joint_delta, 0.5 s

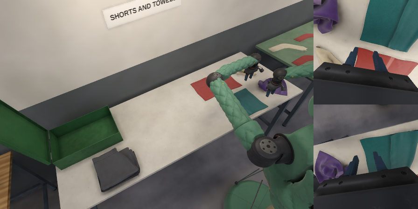R joints 106 48 -113 121 -87 75 -130, 654 -183 152, 0 0 -100, -35 94 0, 44. L joints 95 12 -101 76 -84 81 -97, 875 -102 152, 0 1 -100, -34 94 0, 44. Torso joints 671. Base. Camera -299 732 1317, 66 1 -75, -11 -99 -11

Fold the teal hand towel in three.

R487497491499483487505500 L488499494500491489502500 B500500500
